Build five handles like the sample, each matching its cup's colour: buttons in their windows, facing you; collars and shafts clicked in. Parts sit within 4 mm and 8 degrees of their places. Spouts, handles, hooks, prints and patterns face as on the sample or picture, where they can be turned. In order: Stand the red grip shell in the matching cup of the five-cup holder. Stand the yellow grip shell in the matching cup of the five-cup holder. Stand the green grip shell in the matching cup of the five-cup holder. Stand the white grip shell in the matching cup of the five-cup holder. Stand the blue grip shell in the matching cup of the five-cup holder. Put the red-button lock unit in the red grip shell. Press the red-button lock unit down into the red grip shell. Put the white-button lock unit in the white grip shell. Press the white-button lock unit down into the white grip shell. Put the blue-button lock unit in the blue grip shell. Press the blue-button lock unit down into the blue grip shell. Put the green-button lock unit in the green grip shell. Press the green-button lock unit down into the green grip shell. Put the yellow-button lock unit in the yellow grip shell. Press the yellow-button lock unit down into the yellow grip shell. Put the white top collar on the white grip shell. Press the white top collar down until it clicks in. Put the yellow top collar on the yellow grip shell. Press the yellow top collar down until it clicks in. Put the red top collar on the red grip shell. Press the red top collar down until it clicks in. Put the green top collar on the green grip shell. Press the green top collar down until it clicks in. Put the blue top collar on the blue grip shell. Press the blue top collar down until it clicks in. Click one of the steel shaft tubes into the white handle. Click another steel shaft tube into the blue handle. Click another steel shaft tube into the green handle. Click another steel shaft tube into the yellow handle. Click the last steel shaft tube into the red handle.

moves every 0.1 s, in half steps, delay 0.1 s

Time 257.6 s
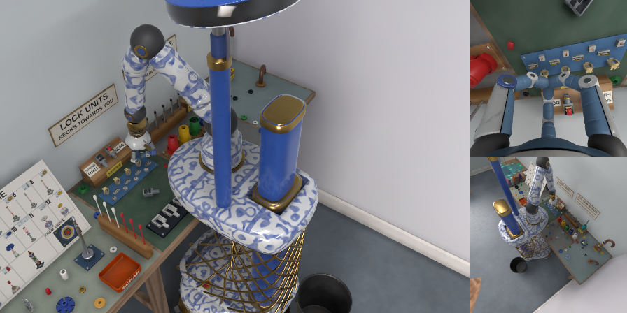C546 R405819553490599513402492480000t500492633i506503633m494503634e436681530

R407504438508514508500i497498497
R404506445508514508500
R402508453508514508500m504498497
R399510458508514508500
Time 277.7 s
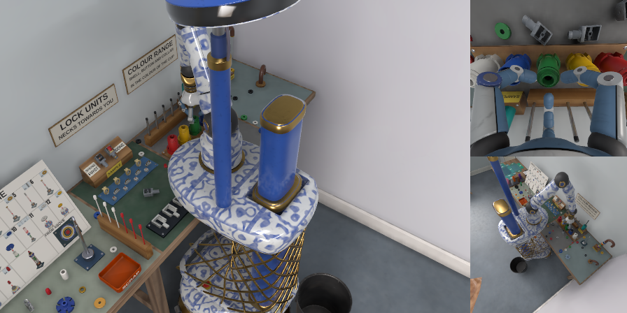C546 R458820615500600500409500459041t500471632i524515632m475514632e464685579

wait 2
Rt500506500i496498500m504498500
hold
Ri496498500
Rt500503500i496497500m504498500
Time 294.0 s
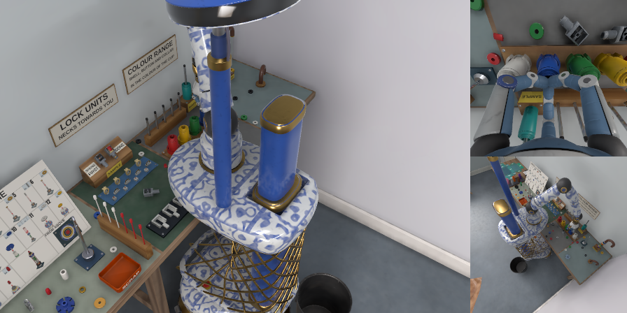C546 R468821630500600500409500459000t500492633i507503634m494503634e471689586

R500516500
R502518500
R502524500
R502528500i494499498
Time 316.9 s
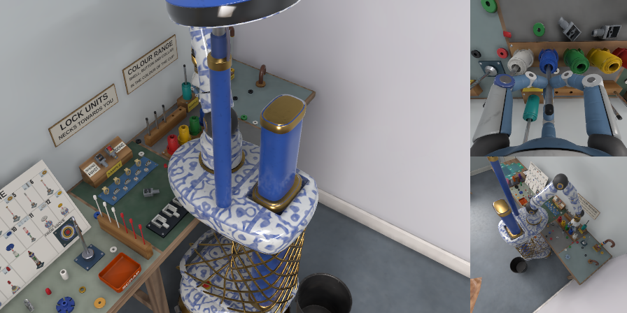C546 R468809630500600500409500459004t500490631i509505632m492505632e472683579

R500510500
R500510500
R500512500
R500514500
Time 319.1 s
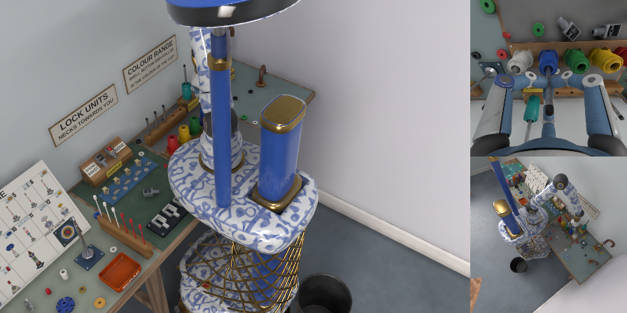C546 R468810629500600500407500463004t500490631i509505631m492505632e471683579

R500514500
hold
hold
hold
hold
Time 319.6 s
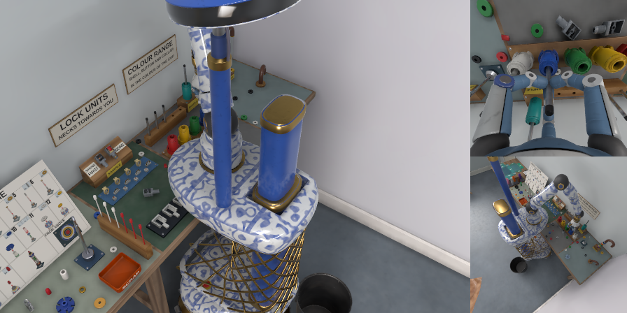C546 R468811630500600500406500465004t500490631i509505631m492505632e471684580

hold
R500500500
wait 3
Rt500509494i487493490m513493490
Rt500502499i497498499m503499499
Rt500499500i501500500m499500500
Rt500498500i501501500m499501500
Rt500498500i502501500m498501500
Rt500497500i502501500m498501500
Rt500492501i507504500m493504500
Ri506503500
Ri504502501
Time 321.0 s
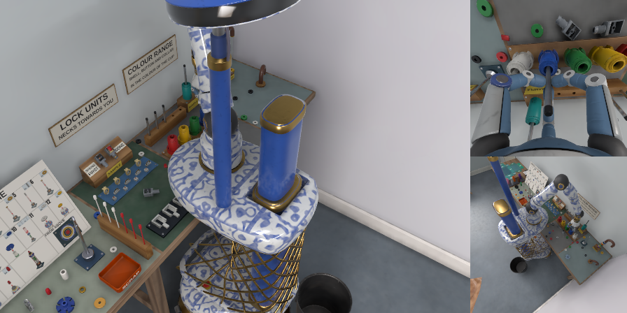C546 R468811630500600500406500465013t500485632i513508632m488507632e471684580

Rt500499500
R500498500m499501501
R500492500
R500478500
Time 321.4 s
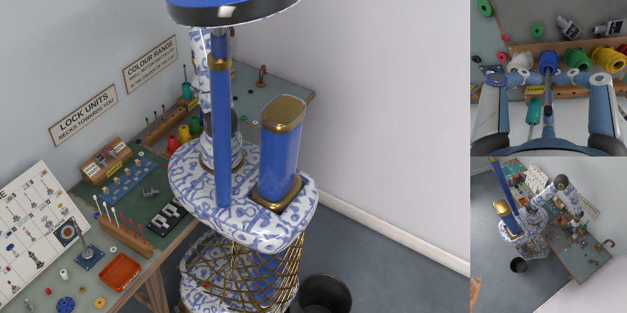C546 R468811630500600500406500465023t500480632i517510633m483509632e471684580

R500454500
R493432498500496500500
R478422495500490500500
R456430490498480500500
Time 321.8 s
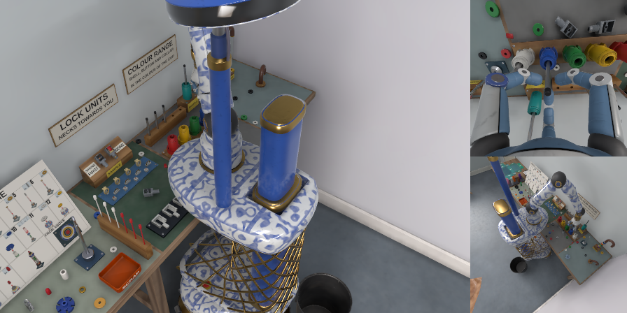C546 R467800629500600500407500463023t500480632i517510633m483510633e473677572

R428456484498470500500
R411480480500462500500
R405494480500458500500
R404502478500458500500
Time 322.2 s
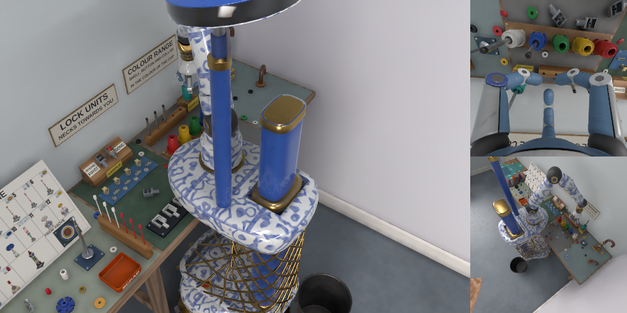C546 R451791626500600500419500442023t500480632i517510633m483510633e469676567

R407514479500458500500
R415528481500462500500
R432544483499470502500
R452552489499480502500
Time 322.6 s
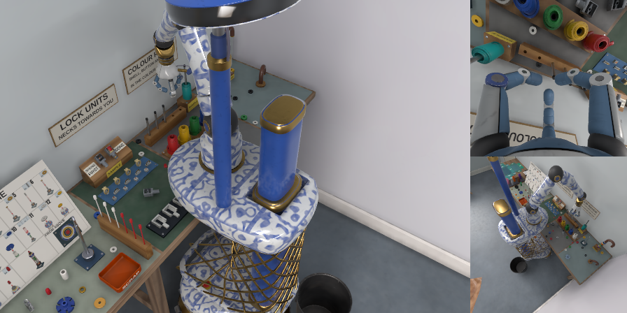C546 R434794622501600500437501422023t500480632i517510633m483510633e463678568

R474548494500490502500
R491536498
R500520498500498500500
R500508500
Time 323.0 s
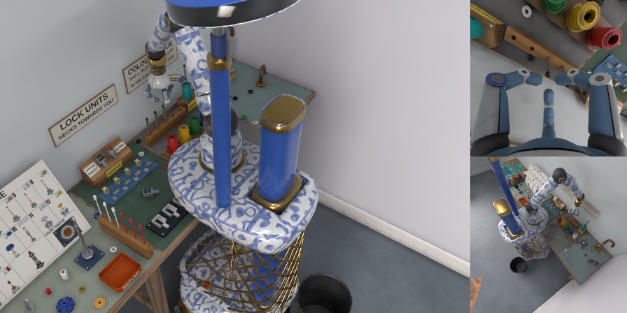C546 R427805621500600500445500416023t500480632i517510633m483510633e458684574

hold
hold
hold
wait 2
R500514502
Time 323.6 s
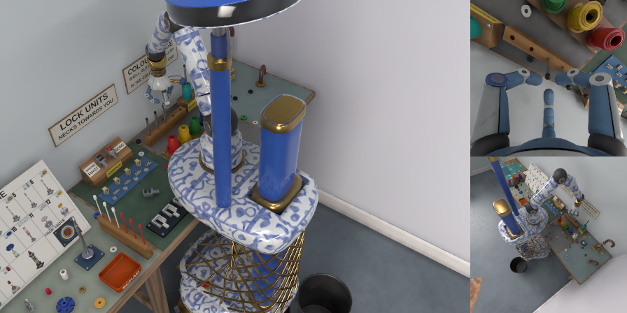C546 R427805621500600500446500416023t500480632i517510633m483510633e457684574

R500530502
R500544502
R500550500
R500548500
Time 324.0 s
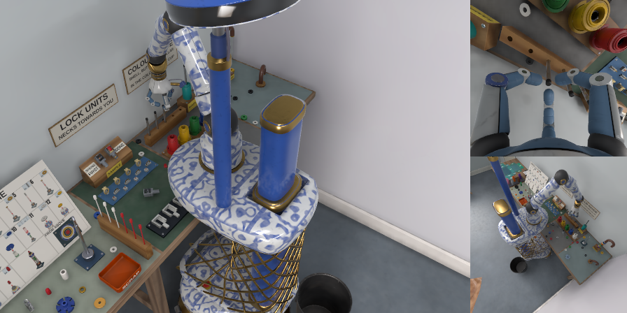C546 R427813621500600499446500416023t500480632i517510633m483510633e455689578

R500544500
R500534500
R500522500
R500510500
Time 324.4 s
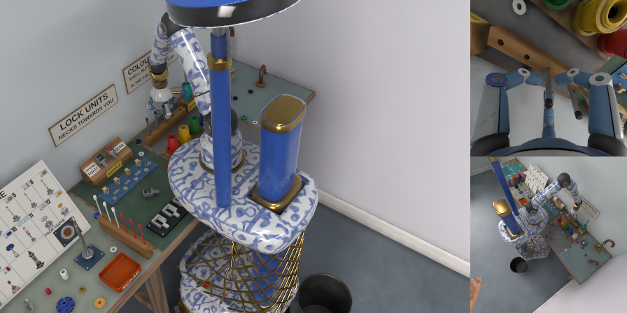C546 R427821621500600499446500416023t500480632i517510633m483510633e453693581

hold
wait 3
Rt500505500i496498500m505497500
hold
Rt500505500i496498500m505497500
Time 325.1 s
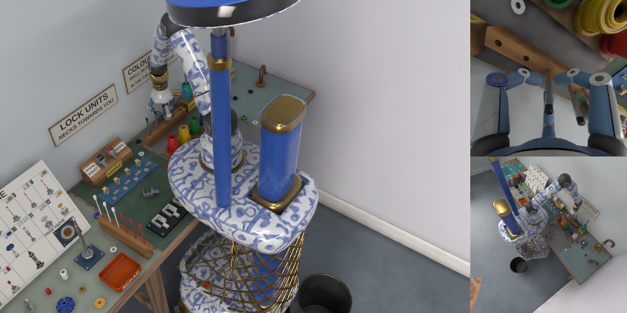C546 R427822621500600500446500416021t500482632i516509633m484509633e453693582

Rt500504500i496497500m505497500
Rt500504500i496497500m505497500
Rt500504500i495497500m505497500
Rt500504500i495498500m505497499
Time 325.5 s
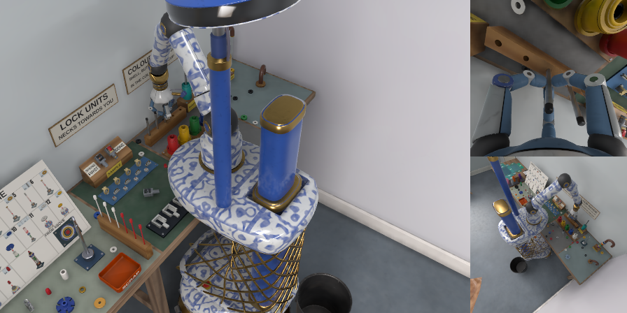C546 R427822621500600500446500416008t500488632i511506633m490506633e453693582

Rt500501499i497499498m503498497
Rt500504496i492496493m508495493
Rt500508493i488493489m512493489
R500498500
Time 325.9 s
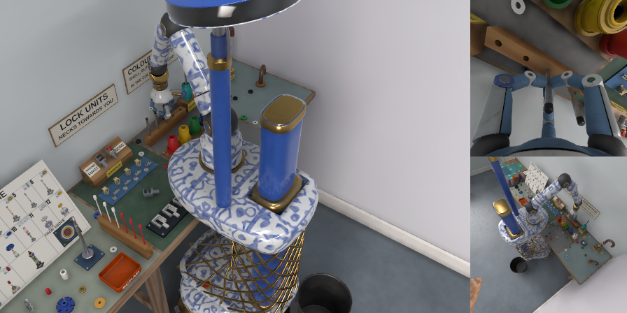C546 R427822621500600500446500416004t500489632i509505632m492504633e453693582

R500494500
R502482500e499488486
R502464500
R506448499502502500500
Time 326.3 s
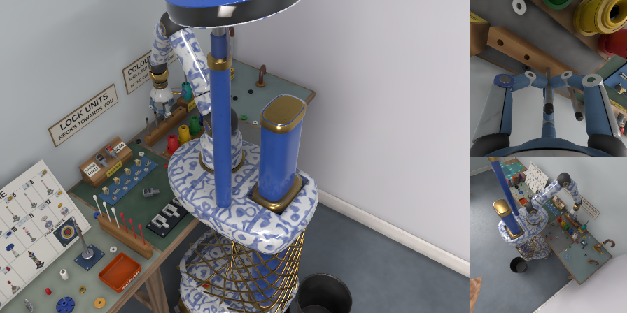C546 R427819621500600500446500416004t500489632i509505632m492504632e453692580

R516436496500508500500
R537438493500520500500
R561450489500532500500
R577462486500540500500
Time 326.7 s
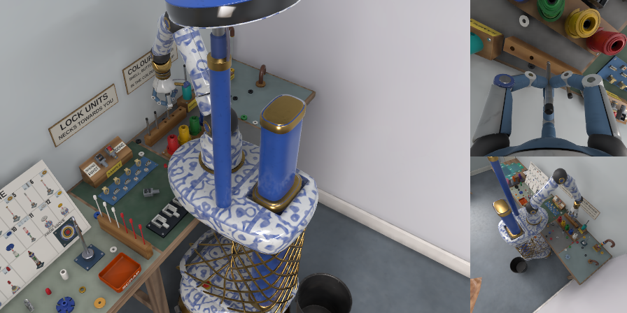C546 R435805619500600501434500425004t500489632i509505632m492504632e460682572

R581466485498542499500
R577470486498540499500
R570476485500538498500
R561484487500532500500
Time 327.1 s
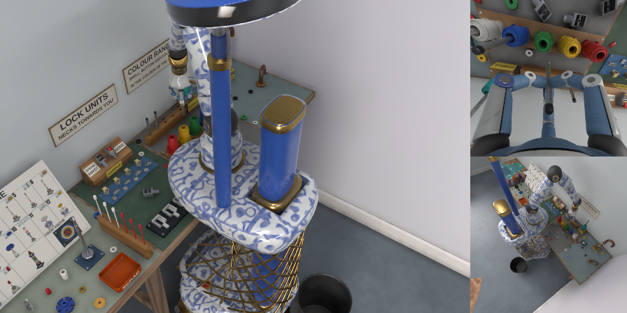C546 R451799616500600501415500448004t500489631i509505632m492504632e468675565

R545494491500524500500
R528500495498514499500
R512504499498506499500
R504504499
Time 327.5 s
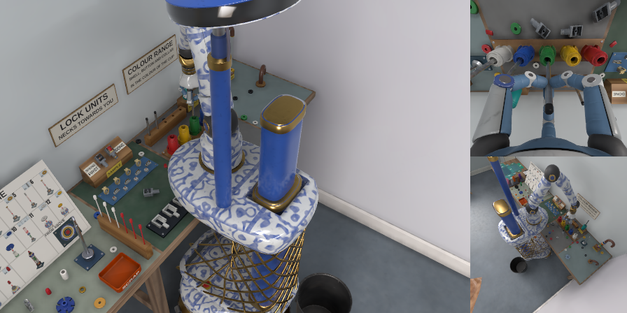C546 R458799615500600500409500459004t500489631i509505632m492504632e471674564

R502502500
hold
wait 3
R498502500t500512492i484490486m517491486
R497504505t500514490i482488483m519489482
